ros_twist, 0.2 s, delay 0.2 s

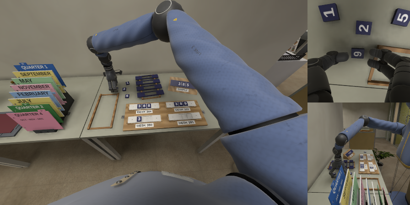R 781 327 23, 0 1 -100, -99 -15 0, 47, tips 0 -36 159, 15 34 160, -15 34 161. Base. Head 1 50. Camera 134 1 605, 64 1 -77, 1 -100 0

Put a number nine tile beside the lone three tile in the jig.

twist: {linear: {x: 0.001, y: 0.002, z: -0.014}, angular: {x: 0.00, y: 0.00, z: 0.00}}
gripper: {position: 0.029}
thumb: {thumb_x: 0.000, thumb_y: 0.024, thumb_z: 0.000}
index: {index_x: 0.000, index_y: -0.020, index_z: 0.000}
middle: {middle_x: 0.000, middle_y: -0.024, middle_z: 0.000}
cmd_vel: {linear: {x: 0.000, y: 0.000}, angular: {z: 0.00}}
head: {pan: 0.00, tilt: 0.00}
